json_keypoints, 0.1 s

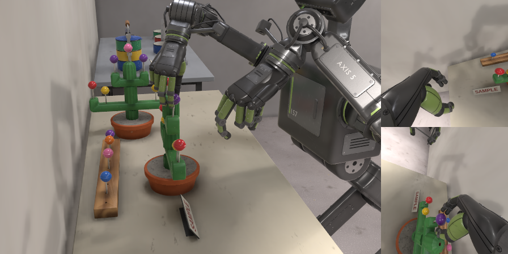R 474 -45 292, 0 -12 -99, 62 78 -9, 43, tips 15 18 125, 24 76 126, 7 76 126, -10 40 66, -22 40 58. L 421 244 319, 3 -18 -98, -99 -16 0, 49, tips 15 -15 124, 24 -79 125, 7 -79 126, -10 -40 66, -21 -39 60. Base. Camera 754 917 640, -30 -87 -40, -95 32 0
{"right": {"points": [473.7, -30.7, 411.3, 454.6, -70.0, 295.2, 493.6, -20.7, 289.2], "thumb": [14.9, 17.6, 124.8], "index": [24.1, 75.9, 125.8], "middle": [6.7, 75.6, 125.6], "ring": [-9.6, 40.0, 65.7], "little": [-21.9, 40.2, 58.3]}, "left": {"points": [418.3, 265.7, 436.9, 387.6, 238.6, 319.0, 455.4, 249.8, 318.8], "thumb": [15.1, -14.9, 124.4], "index": [23.6, -78.6, 125.1], "middle": [6.9, -78.6, 125.6], "ring": [-9.7, -40.1, 66.0], "little": [-21.4, -39.1, 59.6]}, "base": [0.0, 0.0, 0.000]}

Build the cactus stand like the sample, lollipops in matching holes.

{"right": {"points": [473.9, -30.3, 432.3, 454.8, -69.7, 316.1, 494.0, -20.2, 310.2], "thumb": [14.7, 17.7, 124.8], "index": [24.1, 75.8, 125.9], "middle": [6.7, 75.7, 125.6], "ring": [-9.6, 40.0, 65.9], "little": [-20.9, 39.1, 59.3]}, "left": {"points": [418.2, 265.7, 437.0, 387.3, 238.6, 319.1, 455.5, 249.9, 318.9], "thumb": [15.2, -14.6, 124.5], "middle": [6.8, -78.7, 125.7], "ring": [-9.7, -40.9, 65.9], "little": [-21.0, -39.2, 59.2]}, "base": [-0.1, 0.0, 0.000]}
